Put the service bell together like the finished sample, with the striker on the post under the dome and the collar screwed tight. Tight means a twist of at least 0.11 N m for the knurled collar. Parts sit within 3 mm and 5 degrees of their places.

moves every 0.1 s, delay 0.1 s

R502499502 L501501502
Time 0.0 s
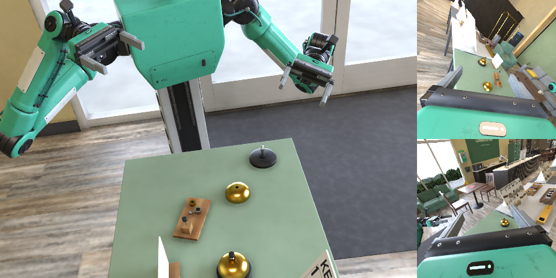C539 R438606464578517440439503421110e339665482 L544661486459519411413464533110e574719600

L496504498501500499500
L487507492501501498496
L477510485502502496500
L469513480503502495493
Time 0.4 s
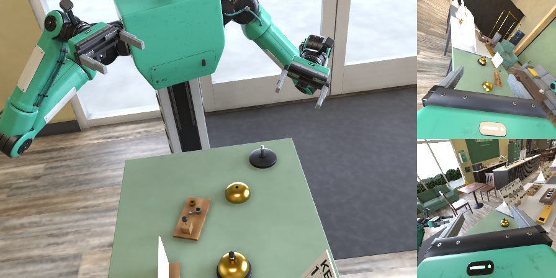C539 R438606464578517440439503421110e339664482 L540663483458521411412466533106e574719598

L464516477504502494500
L461517475504502493493
L460517474504502493500
L460516474504502493492
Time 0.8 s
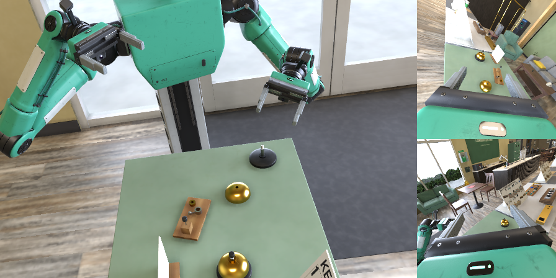C539 R438606464578517440439503421110e339664482 L523669473459530414410473534092e570720585

L461516474505502493500
L461517474505502493492
L460517475504502493500
L460517475504503493493
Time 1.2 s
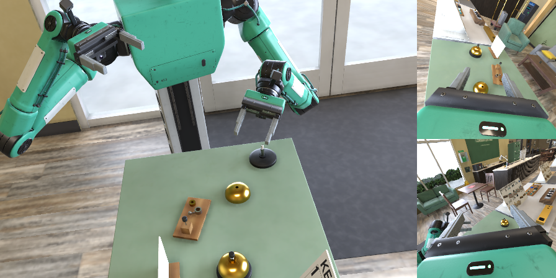C539 R438606464578517440439503421110e339664482 L504676461460540417408481535076e562720568

L461516474504503494500e467496456
L460516474504502494492
L459517474504502493500
L461516474504502493492
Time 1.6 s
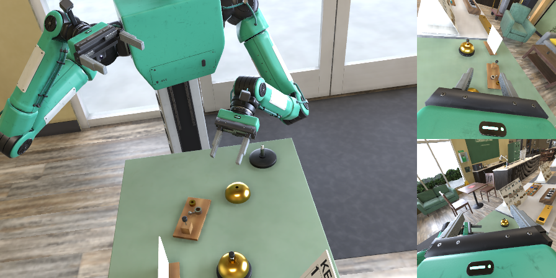C539 R438606464578517440439503421110e339664482 L486683450462549421408488537061e551719554

L462516475505502493500
L464516477505502493492
L471518481504502494500
L480522487503502495500
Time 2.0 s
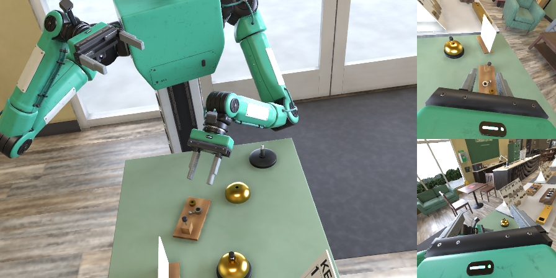C539 R438606464578517440439503421110e339664481 L468690439465558426408496540045e539715540

L489522494502501497500
L496518499501501498500
L500512501501501499500
L502506501501500499503
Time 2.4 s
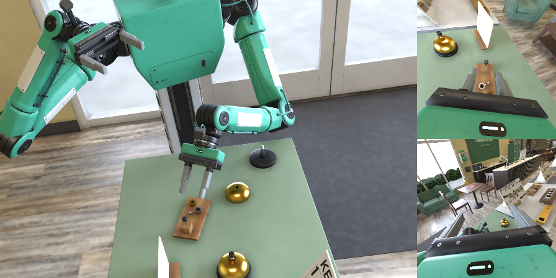C539 R438606464578517440439503421110e339664481 L464698437467562428409500542045e535714538

L501502501500500500500
L500500501500500500497
L501500502500500500500
hold
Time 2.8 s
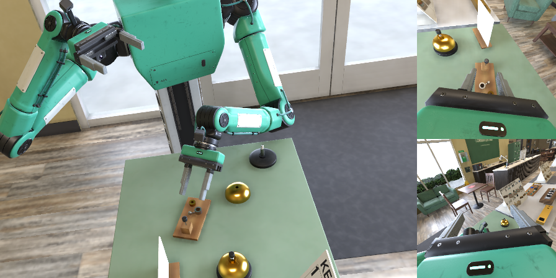C539 R438606464578517440439503421110e339664481 L464699437468562429409500542044e536714538

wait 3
L501501501
L502501502
hold
hold
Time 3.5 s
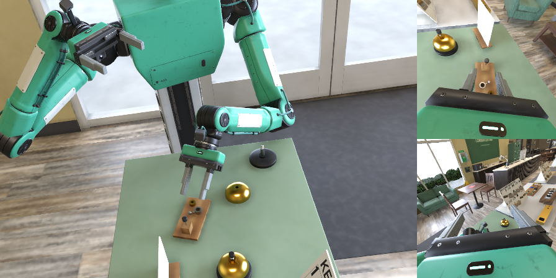C539 R438606464578517440439503421110e339664481 L464699437467562429409500542044e536714538

L501502502
L502508504
L504515505500499500488
R503500502 L504520505e491507506
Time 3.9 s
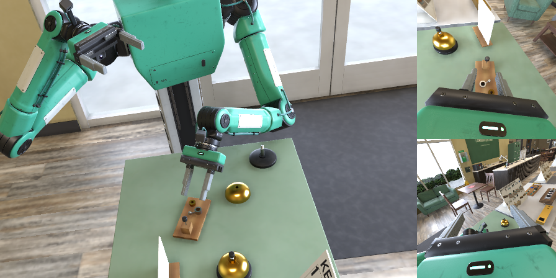C539 R438606464578517440439503421110e339664481 L465703438468562429409500541037e537716541

L503523504500500500492
L502524503
L501523502
L501518501
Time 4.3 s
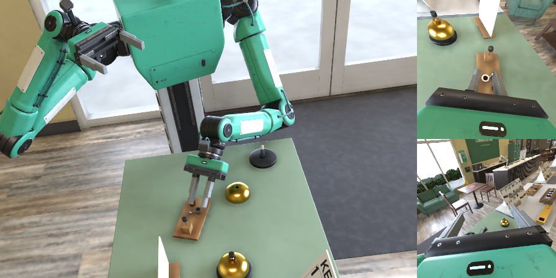C539 R438606464578517440439503421110e339664481 L466711439468563429409500541029e537719545

L501512501
hold
L501502502
hold
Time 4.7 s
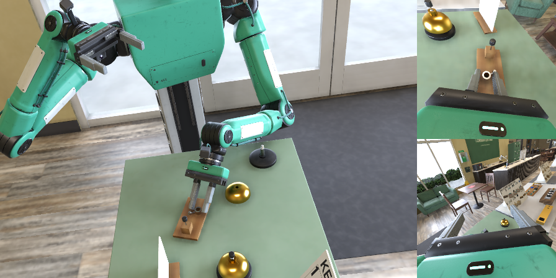C539 R438606464578517440439503421110e339664481 L466716439468562429409500541029e537720547

L501501501
L501501501500500500481
hold
hold
hold
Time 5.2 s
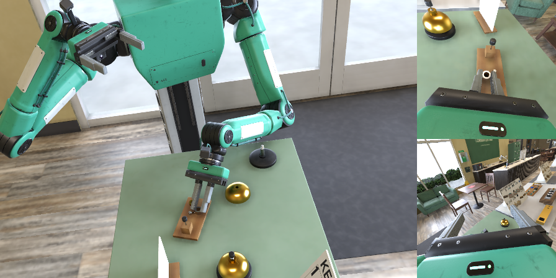C539 R438606464578517440439503421110e339664481 L466716439468562429409500541019e537720547

L501498501
L502491503
L506483507500499500500
L516483518500498500500
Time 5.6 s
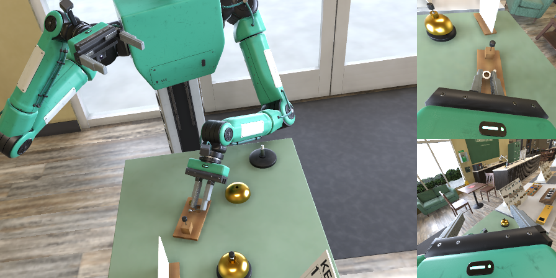C539 R438606464578517440439503421110e339664481 L466713439468563429409500541019e537720547

L525487528500498500500
L530491535500497500500
L532492537
L533493537500498500500
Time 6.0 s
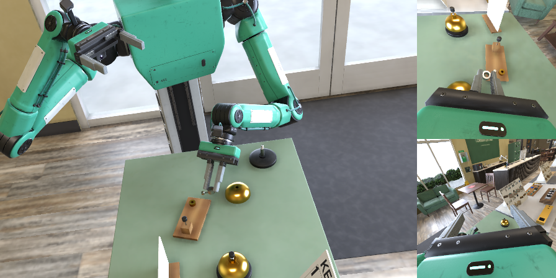C539 R438606464578517440439503421110e339664481 L477707451471562427407501537019e545721553

L534493537500497500500e515504522
L534493538
L533493538500498500500
L533494538500497500500
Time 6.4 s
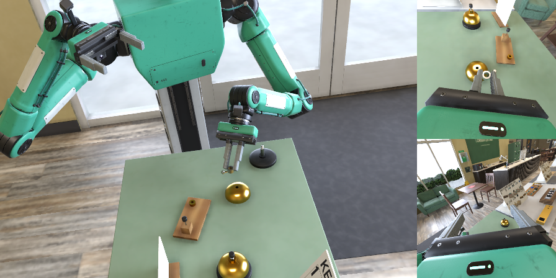C539 R438606464578517440439503421110e339664482 L494703468474562426406501534019e560723570

L534494537500497500500
L534493537501497501500
L533494536
L530496533500498500500
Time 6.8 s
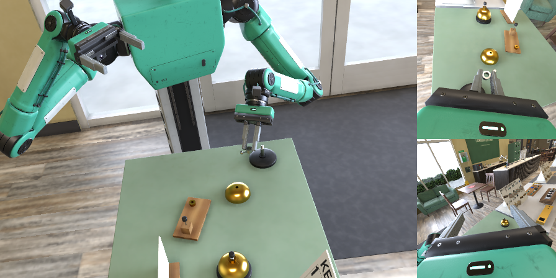C539 R438606464578517440439503421110e339664482 L509699484476563426405500530019e572720586

L525498528
L516504518500498500500
L509509509
L504507503
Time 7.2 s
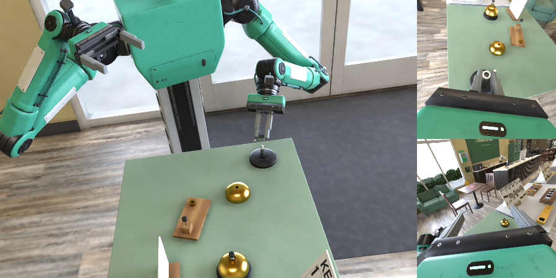C539 R438606464578517440439503421110e339664482 L516700491478563425404500528019e577717596

hold
hold
hold
L500502499
L499503497
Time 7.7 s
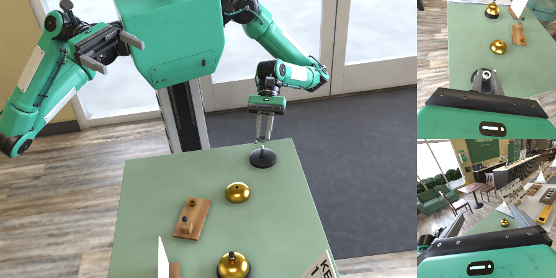C539 R438606464578517440439503421110e339664482 L516701491478563425404500528019e577717598

L499503496
L500504497
L501505499
L501506501
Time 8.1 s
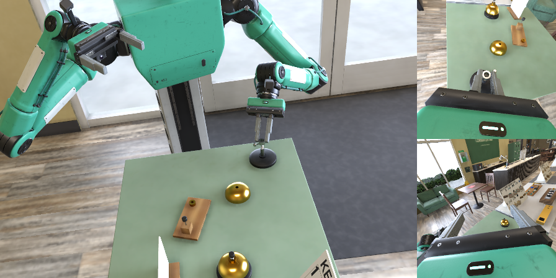C539 R438606464578517440439503421110e339664482 L516702489478563425404500528019e576718596

L501507501
L502507501
L502507502
L501507502
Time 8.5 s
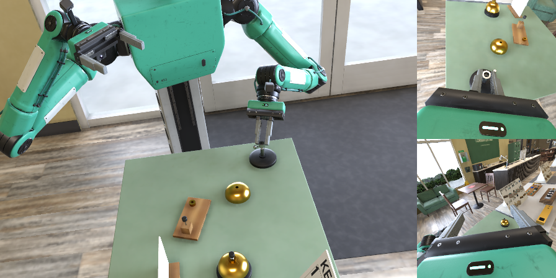C539 R438606464578517440439503421110e339664482 L516705489478563425404500528019e576718598

L501507501
L501507501
L502505501
L502503501
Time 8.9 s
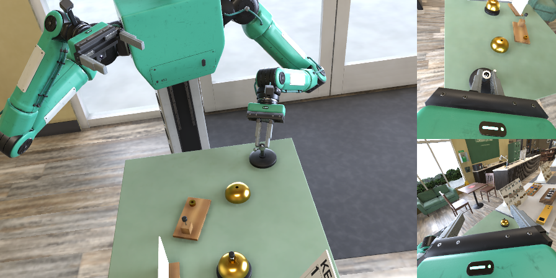C539 R438606464578517440439503421110e339664482 L515706489478562425404500528019e575718599

L502504502
hold
L501504502
L501502501
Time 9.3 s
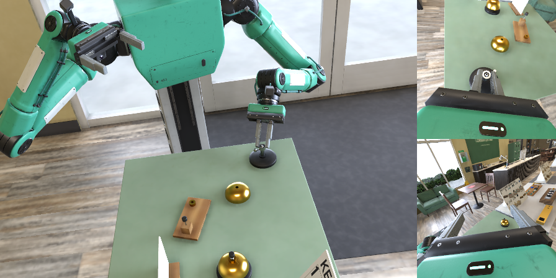C539 R438606464578517440439503421110e339664482 L516707489478563425404500528019e575718600

L501504501
L501506501
L501506502
L501506502
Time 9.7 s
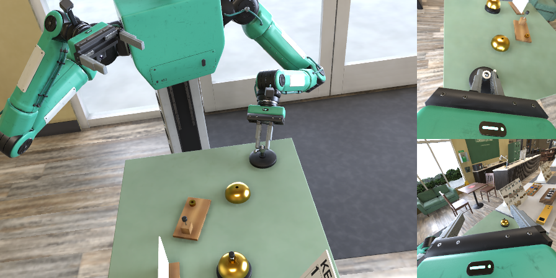C539 R438606464578517440439503421110e339664482 L516709489478563425404500528019e575719601

L502506502
L501506501
L501506501
L501506501
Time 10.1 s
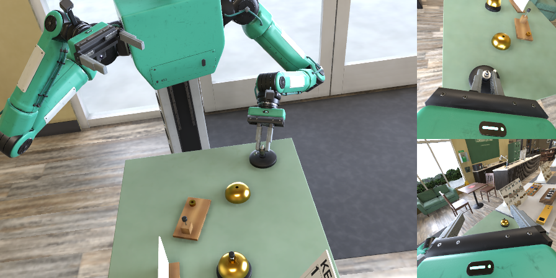C539 R438606464578517440439503421110e339664482 L516711489478563425404500528019e575719603

L502506502
L502507502
L501507501
L501506501
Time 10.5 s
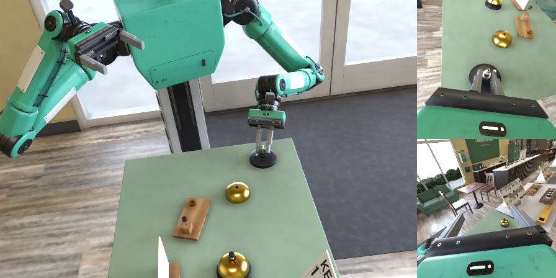C539 R438606464578517440439503421110e339664482 L516713489478563425404500528019e574719604

hold
hold
L501501501500500500500
hold
hold
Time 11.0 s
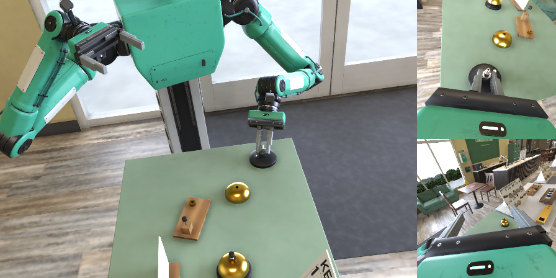C539 R438606464578517440439503421110e339664482 L516713489478562425404500528019e574719604

hold
L501501501500500500515
L501501501500500500511
hold
L501501502
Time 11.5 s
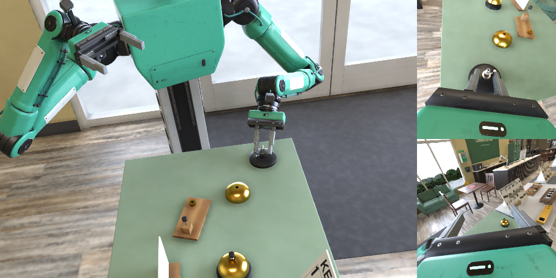C539 R438606464578517440439503421110e339664482 L516713489478562425404500528030e574719604

hold
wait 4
L502502501
hold
hold
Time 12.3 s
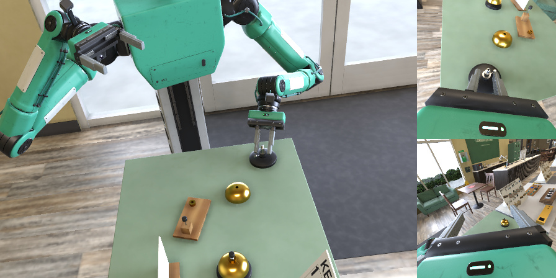C539 R438606464578517440439503421110e339664482 L516714489478562425404500528030e574719604

hold
L500491501
L498481498501501500500
L492477485
L485478472501502500513
